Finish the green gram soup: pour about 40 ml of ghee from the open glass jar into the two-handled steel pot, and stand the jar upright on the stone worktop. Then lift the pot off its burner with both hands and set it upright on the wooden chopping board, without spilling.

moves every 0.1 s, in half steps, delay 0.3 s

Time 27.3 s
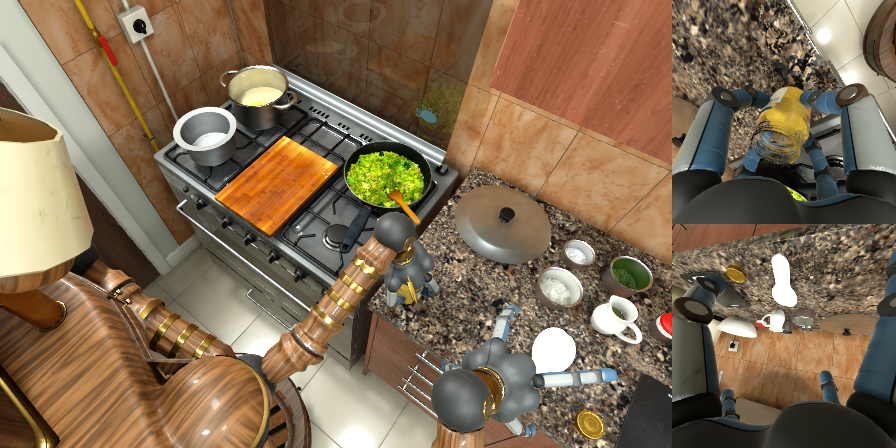C557 R590706296563571532495463593195t500390679i645500658m500609679r355500657e528710187 L548744358525597506447519418064t500544678i540500678m499460678r456501678e456714291

L497508499
hold
hold
Lt500474490i461500482m501541481r542499481
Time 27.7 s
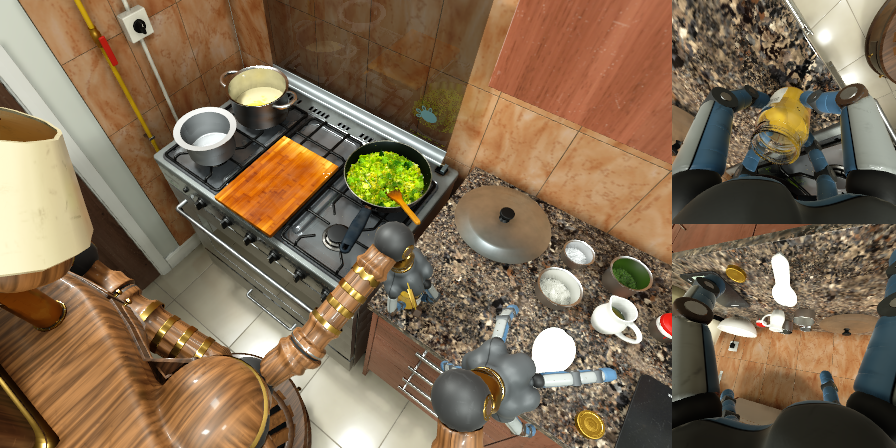C557 R590706296563571532494463593195t500390679i645500658m500609679r355500657e528710187 L548750357526597506447519417064t500544678i540500678m499459678r456501678e455718291

Lt500481492i472500488m501531486r531499488
Lt500500502i504500505m501510499r497499504
L496504500t500534507i556500505m501474505r445499504
Lt500552505i598500483m500440502r413499490
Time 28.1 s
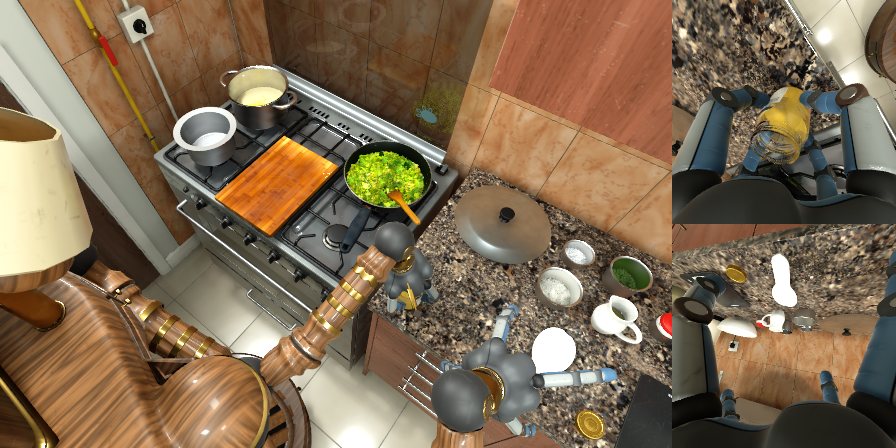C557 R590706296563571532494463593195t500390679i645500658m500609679r355500657e528710187 L548750357525597506447519418065t500544678i540500678m499459679r456501679e455718291

Lt500557498i593500475m500442501r417500482
Lt500536494m500457496r451500480
Lt500517495i521500486m500478494r480500488
Lt500504498i508500494r485500488
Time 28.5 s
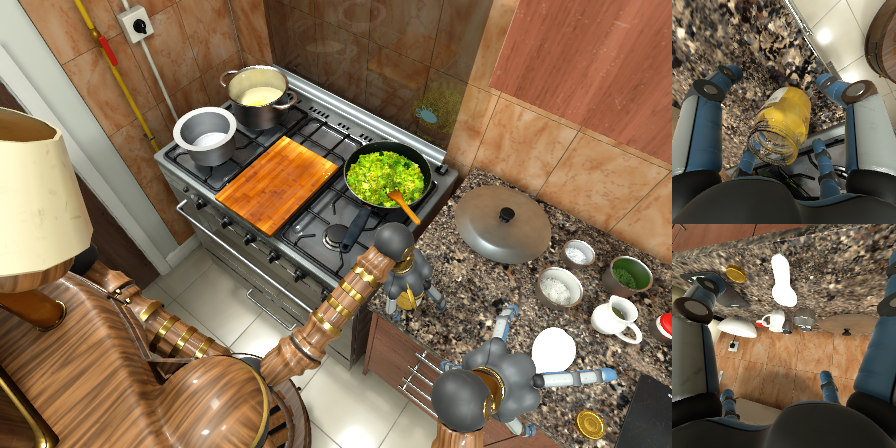C557 R590706296563571532495463593195t500390679i645500658m500609679r355500657e528710187 L548750357525597506447519418141t500584685i608500680m500423685r395500681e455719291

Lt500502499
Rt500502500m500498500 L498496501t500496500i501500499m500500499
Rt500508500m500492500 L495482499t500485500m500508500
Rt500512500m500488500 L487466498t500486500m500512500
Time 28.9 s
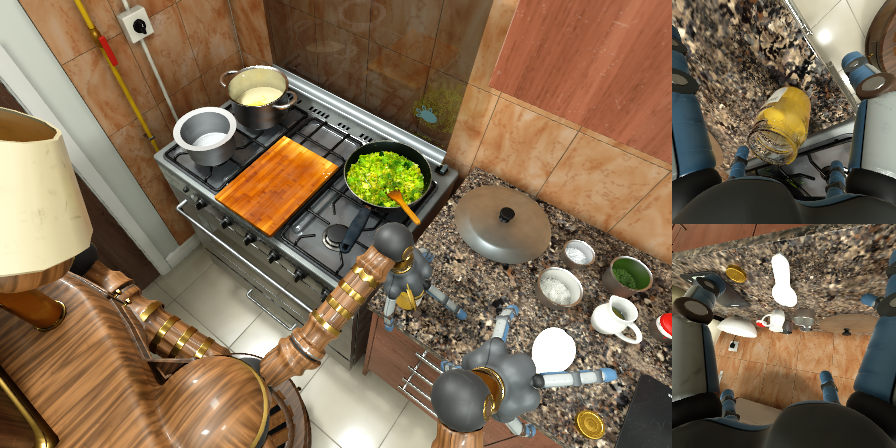C557 R590706296563571532495463593195t500390679i645500658m500609679r355500657e528710187 L548750357526597506447519418195t500608679i645500658m500392679r359500662e455719291

Rt500511500m500489500 L482442497m500512500
Rt500508500m500489500 L476420496t500496500m500511500
Rt500506500m500489500 L471404499498498501500t500497500m500511500e514466503
Rt500505500m500489500 L465402505t500496500m500512500e519472516
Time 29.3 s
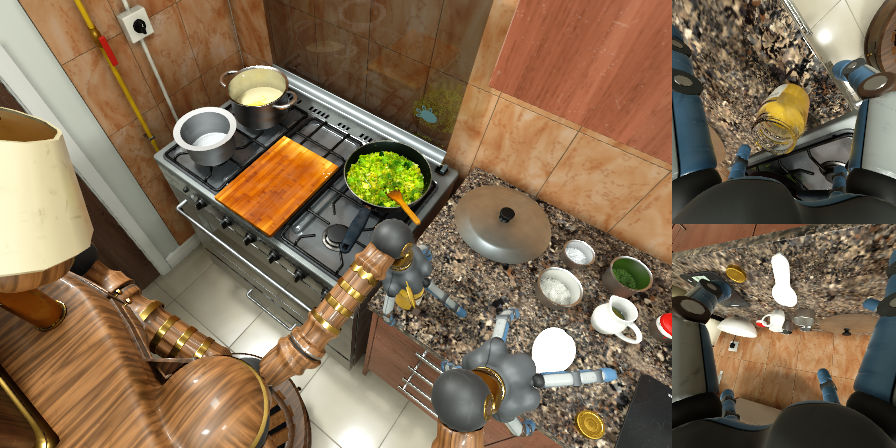C557 R590706296563571532494463593179t500400679i645500658m500599679r355500657e528710187 L547745356526597506447519418174t500595679i644500660m500401679r354500657e455717291

R489498513500498500500t500506500m500489500e510520517 L456412524497494499500t500494500m500512500e519484524
R481496530500496500500t500507500m500489500e526536536 L445430547496488498500t500493500m500512500
R471496553501494502500t500508500m500489500e539522545 L439458569495482496500t500492500m500512500
R462498572502492503500t500508500m500489500e546498545 L436480583492478495500t500492500m500512500e516492523
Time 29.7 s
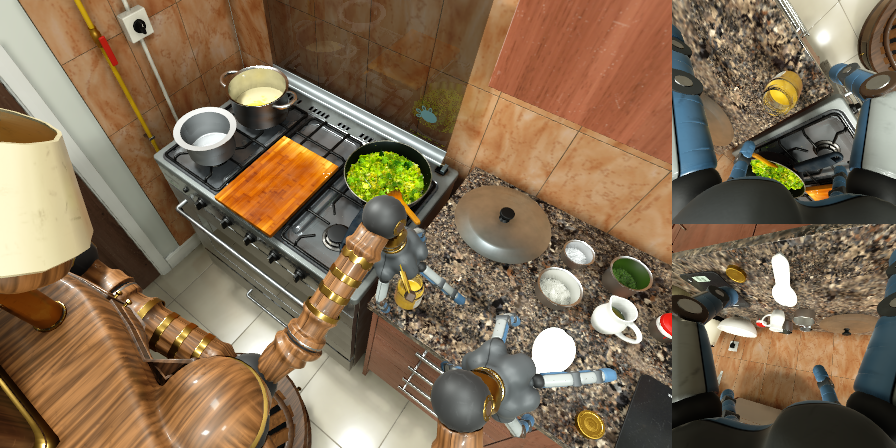C557 R589706296563571532494463593158t500409679i645500658m500587679r355500657e528710187 L541725357526596505448519417156t500590679i644500660m500415679r354500657e457711291

R453498584502490503500t500508500m500489500e553486550 L434490589492476495500t500492500m500512500e516486523
R450496591501490502500t500508500m500488500e556466550 L436492588495476496500t500492500m500512500e517476520
R449496594502488503500t500508500m500488500e555458553 L434494589495478496500t500492500m500512500e518480529
R446496593502488503500t500508500m500488500e554470563 L434494589495478496500t500492500m500512500e520490541
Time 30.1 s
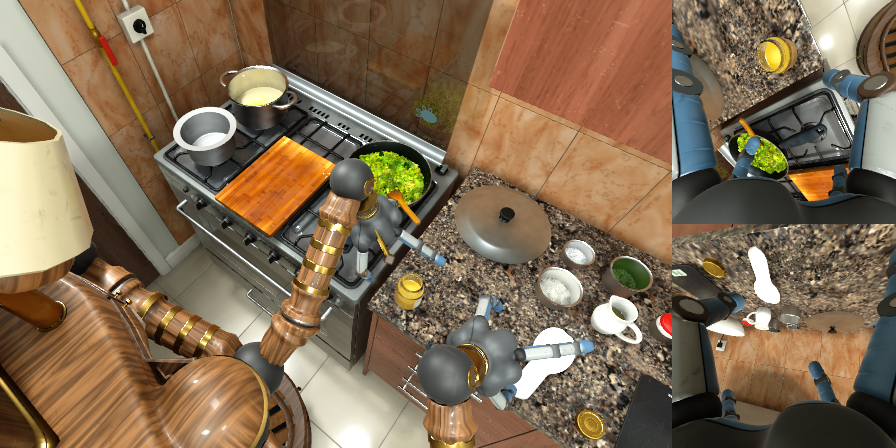C557 R582706309559572537490461592136t500418679i645500658m500574679r355500657e537713196 L527717373529595505461517409132t500581679i644500660m500429679r354500657e461709296

R446498593502488503500t500508500m500488500e554480575 L434494589495476496500t500490500m500512500e520476537
R449498594502488503500t500511500m500487500e550484579 L437494589495476496500t500489500m500512500e521438520
R451496593502488503500t500512500m500487500e547484586 L436492588495478496500t500488500m500512500e521408515
R448496592502488503500t500512500m500487500e544486588 L435492586495478496500t500487500m500512500e519394519
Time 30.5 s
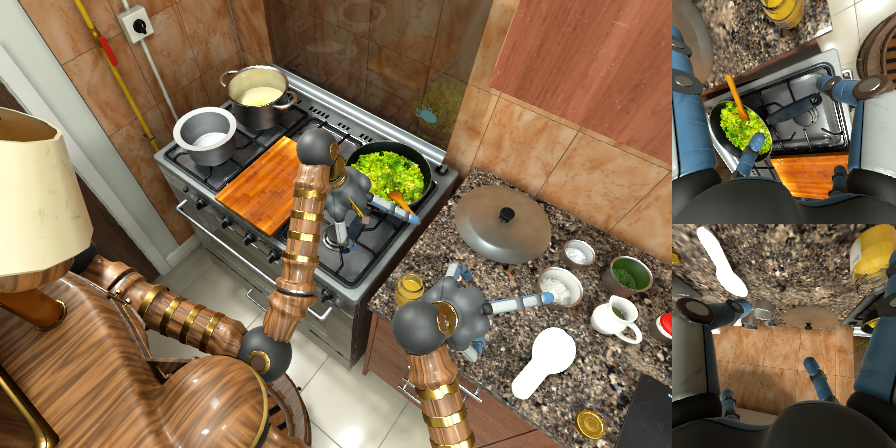C557 R571706331555572542483460590112t500428679i645500657m500560679r355500657e550705210 L513715392533594506478514403108t500570679i644500660m500443679r354500657e464705303

R446498593503486505500t500513500m500487500e537490588 L433492587497476495500t500487500m500513500e515388528
R446496593503486505500t500513500m500487500e531490591 L435492586497476495500t500487500m500513500e508382537
R448496592502488503500t500513499m500487499e526490594 L435492586495476496500t500487500m500513500e506398552
R449498594504488502500t500513499m500486499e521490593 L436492588495476496500t500487500m500513500e511442565
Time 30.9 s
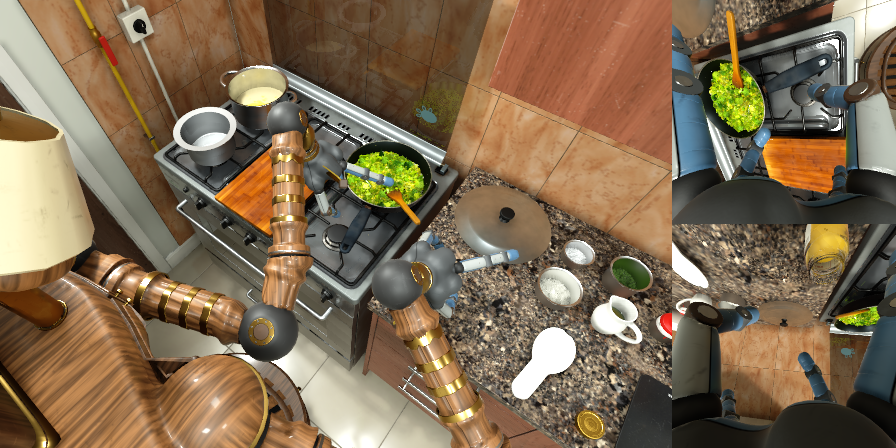C557 R559706352549573547477459588083t500442679i645500657m500545679r355500657e561699231 L499714412536593507495509401079t500555679i644500660m500457679r354500657e469686308

R449498594504488502500t500513500m500489500 L436492588498476497500t500487499m500506499e513476576
R448498592502488503500t500511500m500495500 L436494588497478495500t500487499m500506499e513486583
R450496591502488503500t500511500m500496500 L436492588496478493500t500487500e510486590
R448496592504488502500t500509500m500498499 L435492586495478496500t500495498i501500499m500511496r502500502e505486593
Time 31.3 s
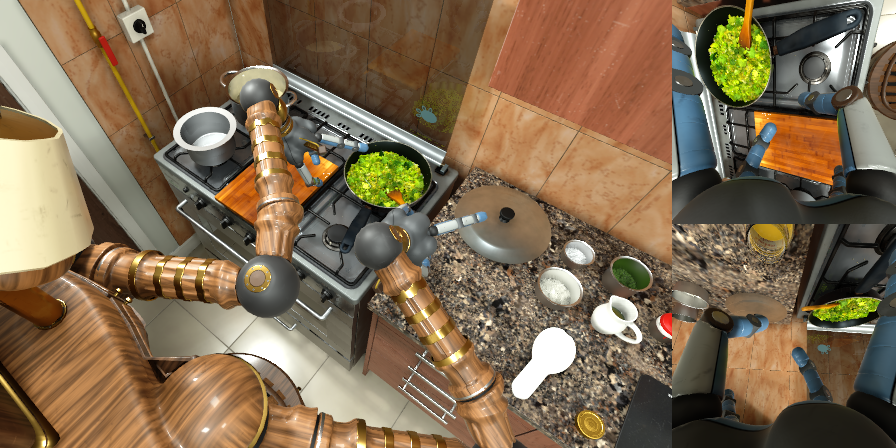C557 R548706373542574553470456585051t500459679i645500657m500529679r355500657e568695253 L485713431538592510514505401047t500539679i644500660m500472680r354500657e471665320

R448496592504488502500t500506497i498500502m500488495r502500502 L435494586495478496500t500499500i502500498m500501500r499500500e500486593
R448498592504488502500t500501500i501500500m500499500r499500500 L435492586496476493500t500499500m500500501e496486594
R448498592504488502500t500502500m500501500 L437492585496476493500t500488495i500500499m500512493r503500503e491486594
R448496592505488504500t500510496i497500503m500489494r503500503 L437494585496478493500t500499500i503500497m500498501r501500500e488492596
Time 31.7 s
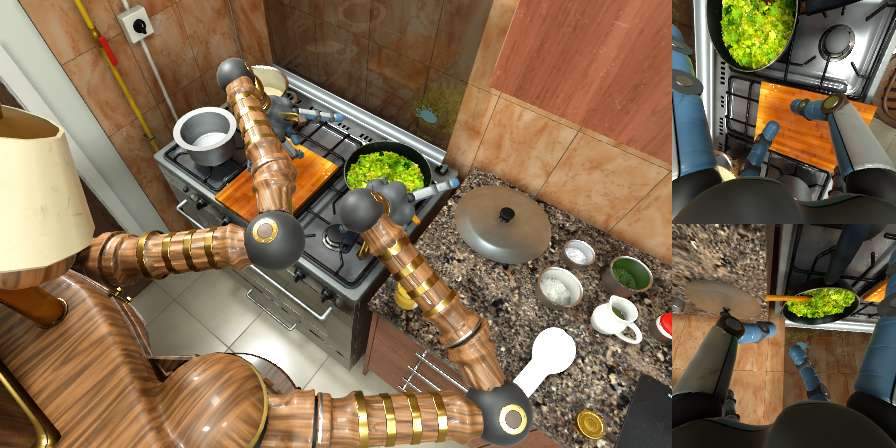C557 R536706394535575557464455582032t500472679i645500657m500524679r355500657e569692275 L471712451540591513530500405028t500526678i643500660m500479677r355500658e472661340

R450496591503490505500t500500501i499500500m500503501r501500500 L436492588496478493500t500499499m500502499r501500500e483492596
R451498593502490503500t500499501m500501501 L435494586495478496500t500495498i502500498m500508496r504500503e478492595
R449498594503490501500t500505498i498500502m500493497r502500502 L437494585495478496500t500502501i505500496m500497501r498500499e473490591
R448496592504490502500t500500501i502500498m500504502r498500499 L437492585496476493500t500497499i502500498m500505498r501500502e469494591
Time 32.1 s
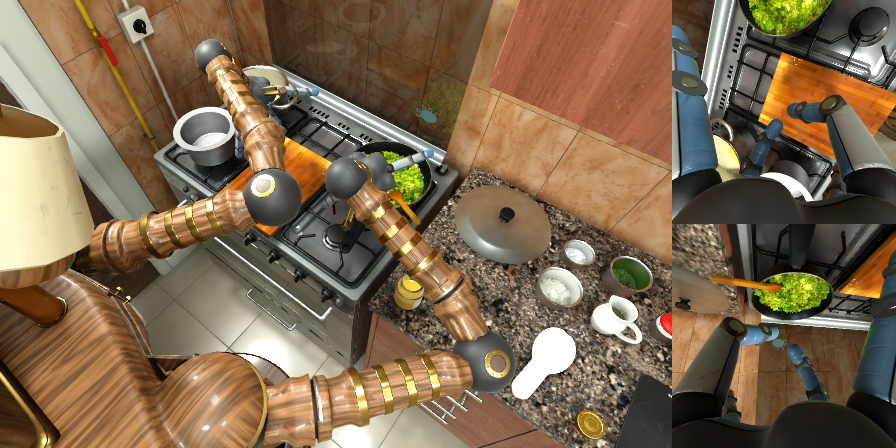C557 R525705415528575561459452578019t500478676i645500659m500517675r355500659e566691295 L457710470542589516547494412019t500522676i641500662m500482676r356500659e470657362

R450496591504490502500t500502499i501500500m500499499r499500500e463516583 L435492586496476493500t500505503m500490505r497500498e464496592
R451496593504492502500t500496503i501500499m500509504r499500499e459520583 L435492586496478493500i505500496e460496589
R449498594504492502500i504500496m500505502e456508578 L437492585496478493500i505500496e457498587
R450498591504492502500i503500497r499500499e456498573 L437494585497478495500t500501501e453500584
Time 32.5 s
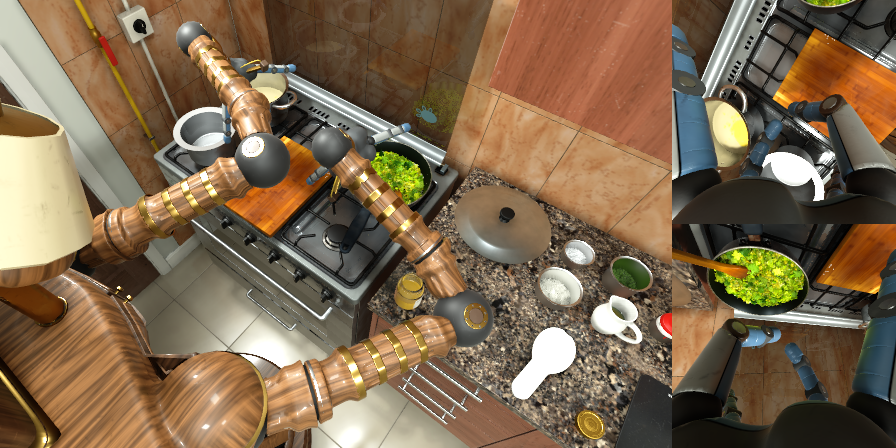C557 R513705437521575563454451574019t500479677i645500659m500517676r355500659e560689314 L443709490543588519561488422017t500521676i641500662m500484675r355500659e463654382

R450498591503492501500i503500497e452496571 L437494585497478495500i504500496e450502579
R450496591504494500500e449496570 L438492584498476492500i502500498e445502580
R453496592505494501500i504500496e445494568 L438492584498476492500e441504577
R453496592504494502500e441494566 L438492584497478495500e438506575
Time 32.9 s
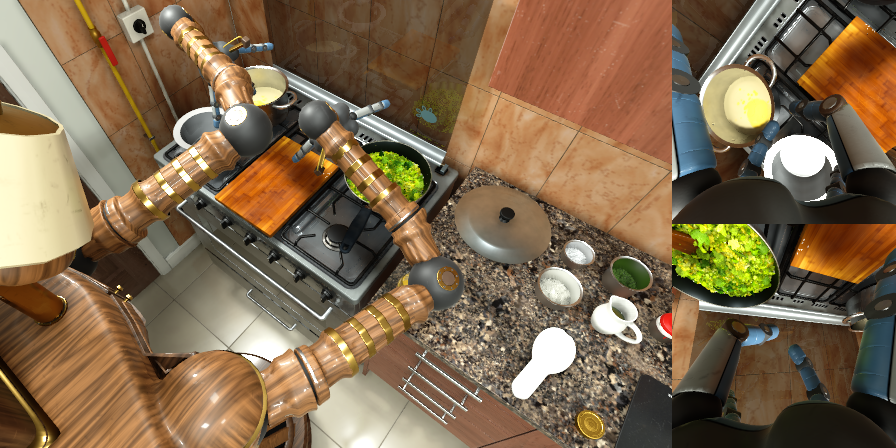C557 R502705458516575564451450571027t500476679i643500660m500523678r354500658e550689332 L429708510543588523573482434027t500524679i645500659m500477679r355500658e453652402

R454496591504494502500e437494566 L438492584497478495500e434508573
R454496591504494502500e433490564 L438490584498476492500
R453498589504494502500 L440490583498476492500e427522569
R453498589504494500500 L442492582497478495500e422526568
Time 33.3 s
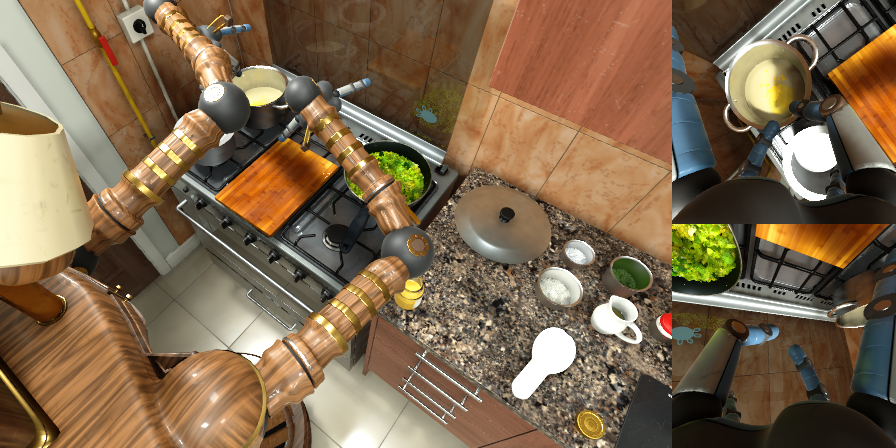C557 R490705479512574566448448568028t500476679i643500660m500523679r354500658e537687348 L415707529542587526582475448027t500524679i646500657m500477679r355500658e439652419

R455508588504494500500 L443498583497478495500e414520563
R456522582504494502500 L445502582499478494500e411520558
R460540573 L454522575499478494500e419530551
R465554563504498500500 L468548564499480494500e433542543
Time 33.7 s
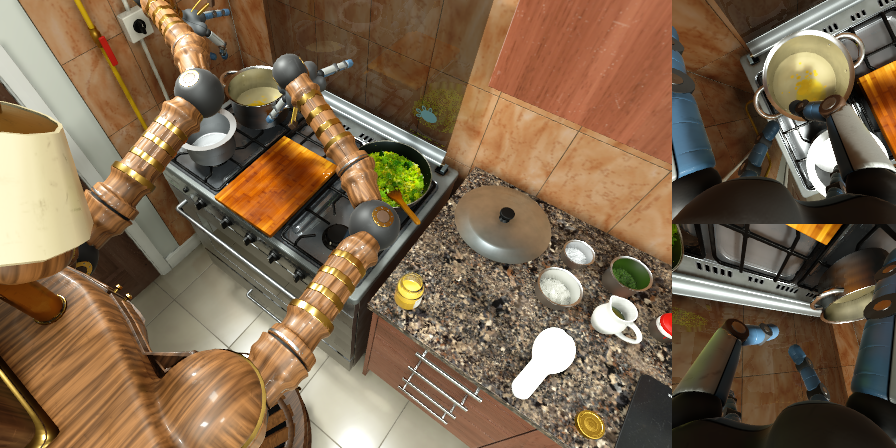C557 R478705500508574567446447565028t500476679i643500660m500523679r354500658e520683362 L400706549541586529589470465027t500524679i646500657m500477679r355500658e422655434

R472566550504498500500 L490568541500488496500e460548526
R481568537 L507574519503494498500
R487554522 L514560503503496498500
R493536509 L514538496
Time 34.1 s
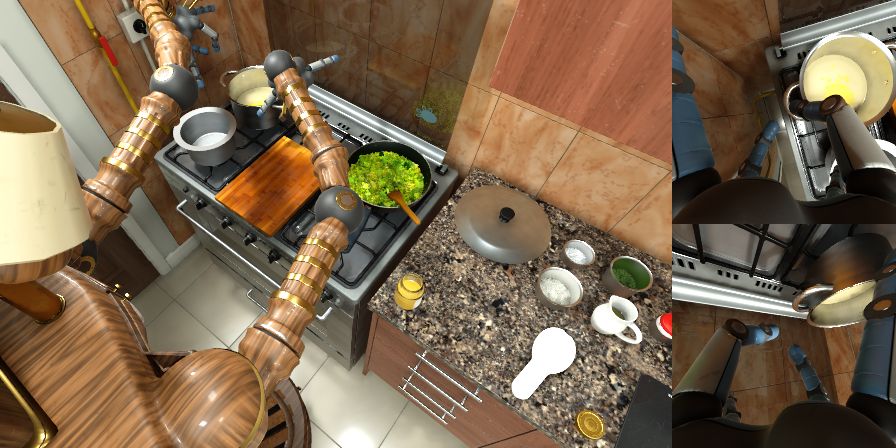C557 R468716517505574567444446563028t500476679i643500660m500523679r354500658e502684372 L390714565540586532591465480027t500524679i646500657m500477679r355500658e404660445

R498516501 L508518493
R501504497
hold
hold
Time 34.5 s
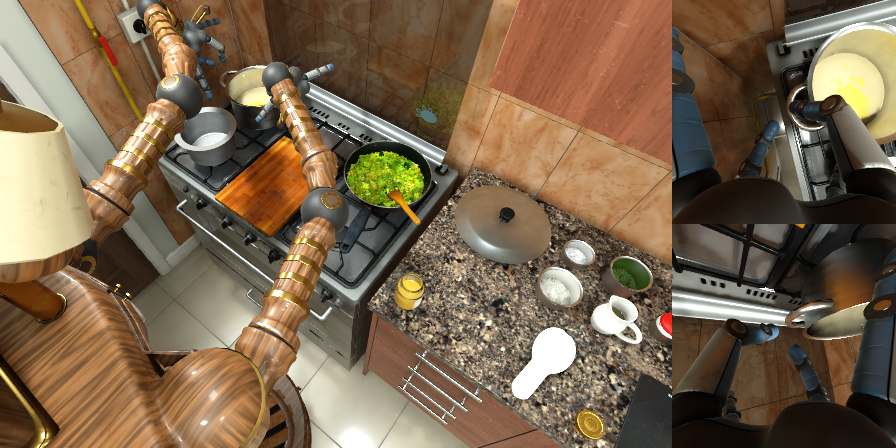C557 R465727522505573568444446563028t500476679i643500660m500523679r354500658e494689375 L393726567541585534591464482027t500524679i646500657m500477679r355500658e404667446

hold
hold
R501498495
R504498491 L503496493
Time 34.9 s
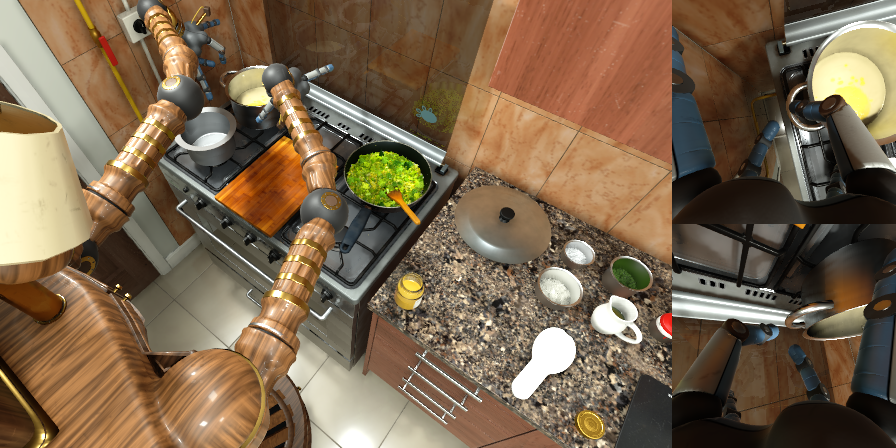C557 R465727522505573568444445563028t500476679i643500660m500523679r354500658e494690375 L392726567540585534591464482027t500524679i646500657m500477679r355500658e405668446

L505494492
R503498493
hold
hold
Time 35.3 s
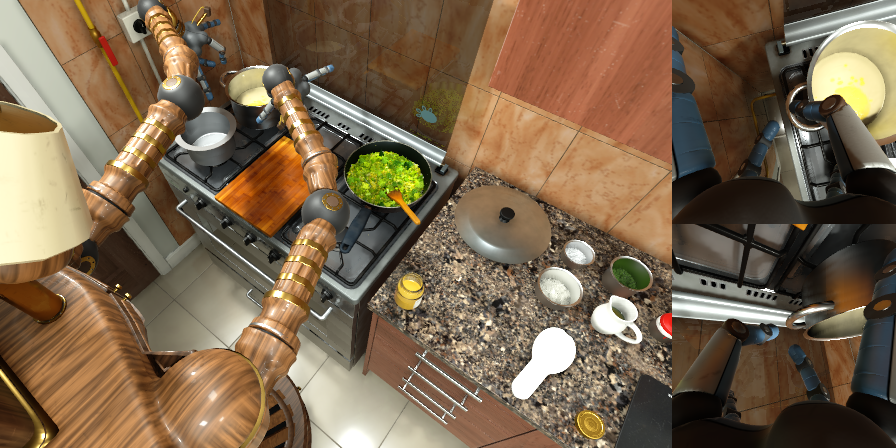C557 R465727522505573568444445563028t500476679i643500660m500523679r354500658e495690375 L393726567540585534591464481027t500524679i646500657m500477679r355500658e405668446

R496506500 L502510496501500502500
R493518504 L505522497
R489528509 L508534498501502502500
R487532513500502500500 L509540495
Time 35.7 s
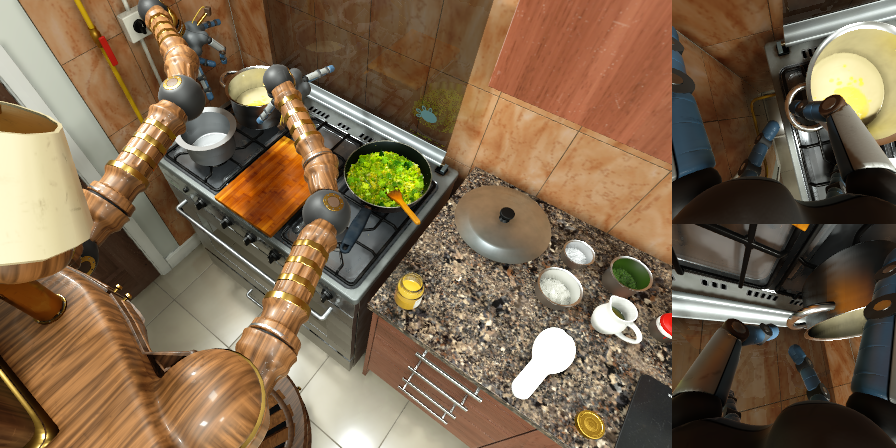C557 R466727522505573568444445563028t500476679i643500660m500523679r354500658e495690375 L393726567540585534591464481027t500524679i646500657m500477679r355500658e406668445

R486532511 L510538494e497524507
R489528509 L509534495e494518506
R492522507 L508528493
R495518503 L506520494
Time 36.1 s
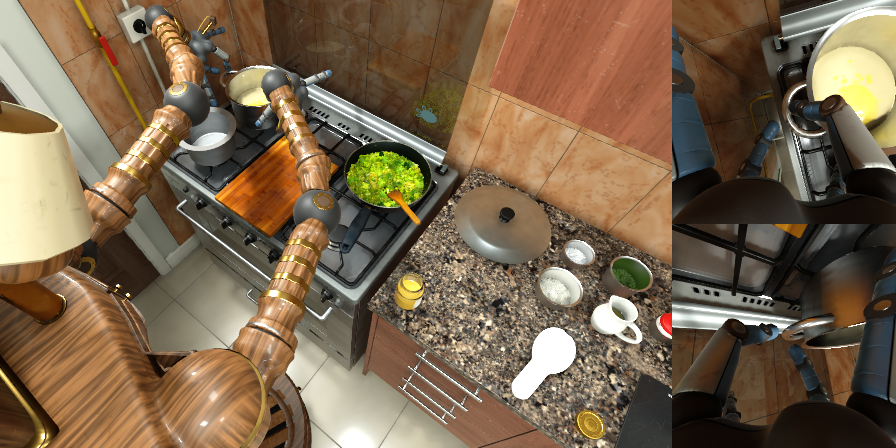C557 R463735525505574568445446563028t500476679i643500660m500523679r354500658e489692376 L395734567540585534592465480027t500524679i646500657m500477679r355500658e407672445

R497508499 L505510497
L502500496498500501500
hold
hold
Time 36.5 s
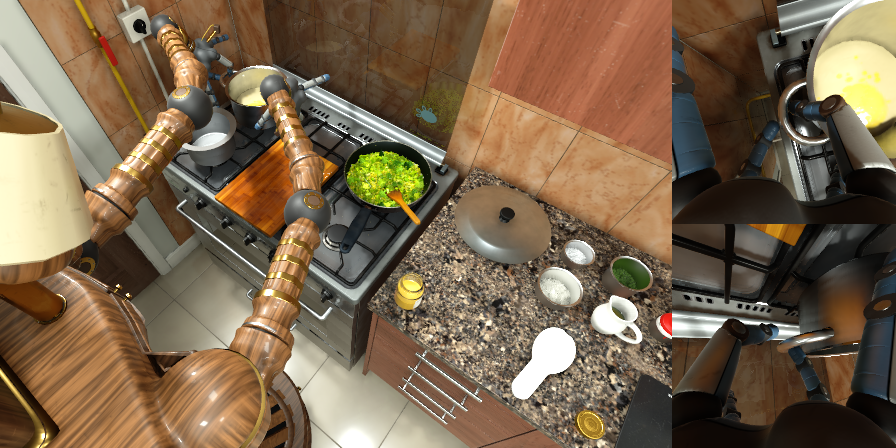C557 R461740527505573568445446563028t500476679i643500660m500523679r354500658e484694378 L396741567540585534592465480027t500524679i646500657m500477679r355500658e409675445

hold
hold
R499496494
L498496497
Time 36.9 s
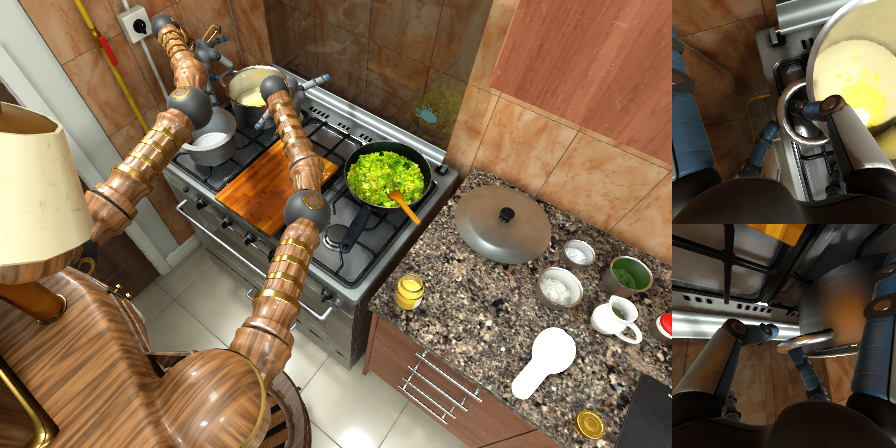C557 R461740527506573568445446563028t500476679i643500660m500523679r354500658e484694378 L397741566539586534592465481027t500524679i646500657m500477679r355500658e408675445

hold
hold
hold
hold
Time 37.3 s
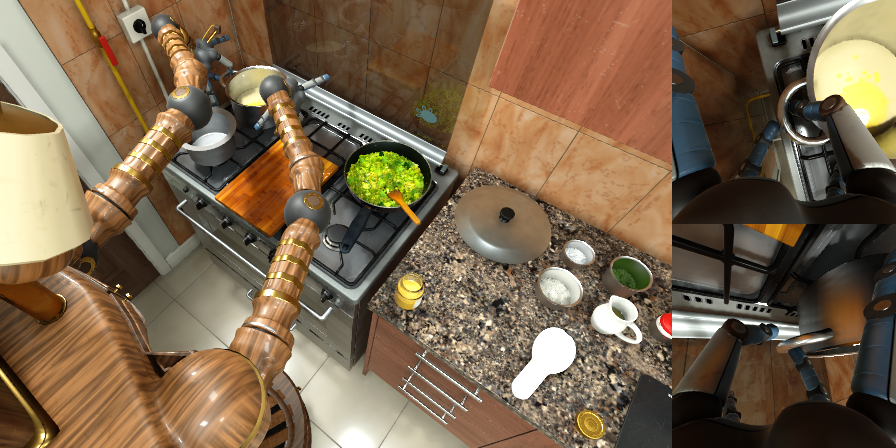C557 R461740527506573568445446563028t500476679i643500660m500523679r354500658e484694378 L396741566539586534592465481027t500524679i646500657m500477679r355500658e408675445

hold
hold
hold
hold
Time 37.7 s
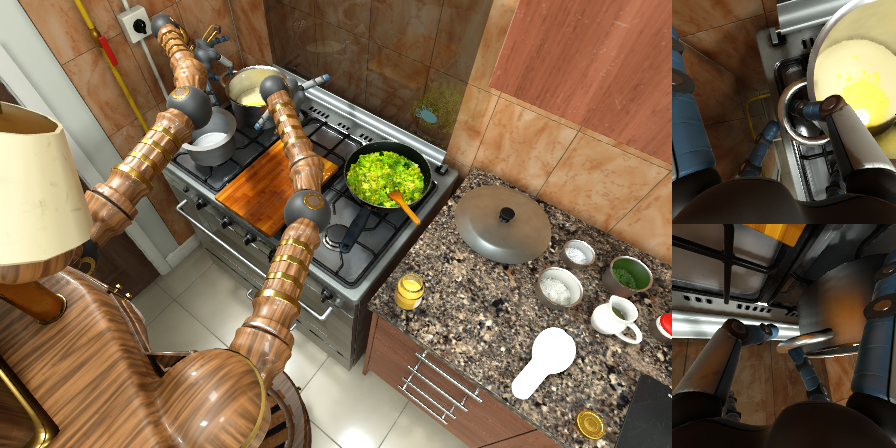C557 R461740527506573568445446563028t500476679i643500660m500523679r354500658e484694378 L396741566539586534592465481027t500524679i646500657m500477679r355500658e408675445

hold
hold
hold
hold
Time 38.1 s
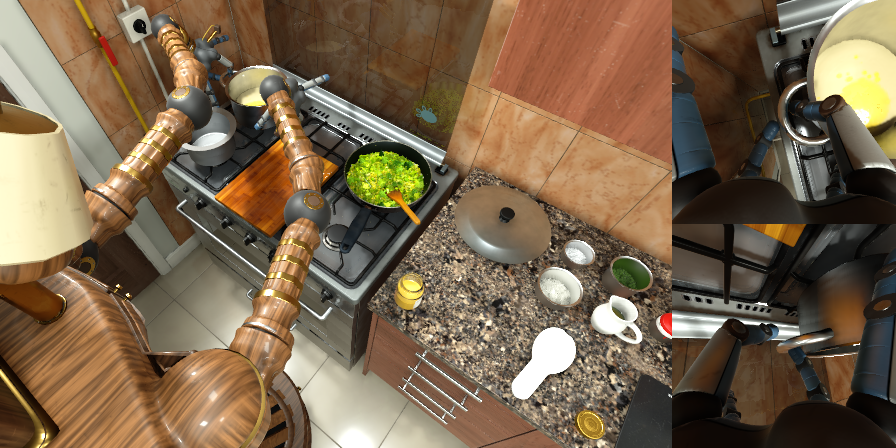C557 R461740527506573568445446563028t500476679i643500660m500523679r354500658e484694378 L396741566539586534592465481027t500524679i646500657m500477679r355500658e408675445

hold
hold
hold
Rt500505500i503500497m500497500 Lt500496500m500504500
